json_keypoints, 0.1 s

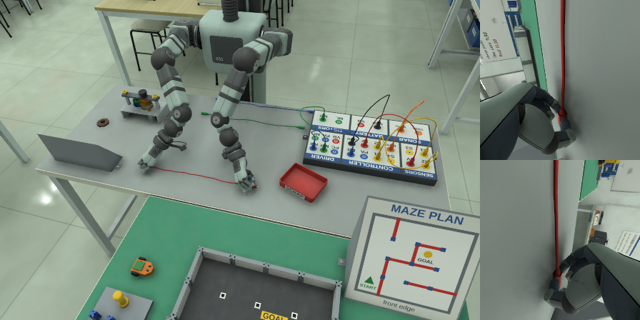R 636 -194 2, 2 -70 -72, 100 3 0, 5, tips 14 26 90, 15 51 92, 5 36 62, -8 34 55. L 626 253 2, -1 70 -71, -100 -3 -1, 5, tips 14 -26 90, 15 -50 92, 5 -37 62, -8 -34 55. Base. Camera 1325 474 925, -64 -24 -73, -30 95 -5
{"right": {"points": [633.7, -110.1, 88.3, 623.4, -194.0, 2.1, 648.5, -193.3, 2.1], "thumb": [14.3, 26.1, 90.3], "index": [14.9, 51.0, 91.7], "middle": [4.8, 36.5, 62.2], "ring": [-8.4, 33.9, 55.2]}, "left": {"points": [627.2, 169.0, 87.8, 613.1, 252.7, 2.0, 637.9, 253.4, 2.2], "thumb": [14.1, -26.2, 90.4], "index": [15.0, -50.4, 91.6], "middle": [5.4, -36.6, 62.5], "ring": [-8.4, -34.0, 55.2]}, "base": [0.0, 0.0, 0.000]}

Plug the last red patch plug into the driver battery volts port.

{"right": {"points": [633.4, -110.2, 85.7, 624.7, -194.1, -0.4, 645.7, -193.5, -0.5], "thumb": [14.3, 28.2, 90.3], "index": [14.8, 47.8, 91.6], "middle": [4.7, 36.6, 62.5], "ring": [-8.3, 33.9, 55.3]}, "left": {"points": [627.0, 169.0, 85.3, 613.1, 252.6, -0.4, 636.4, 253.3, -0.4], "thumb": [14.6, -28.1, 88.9], "index": [15.5, -46.9, 90.1], "middle": [5.4, -36.6, 62.6], "ring": [-8.4, -34.0, 55.3]}, "base": [-0.1, 0.1, 0.000]}
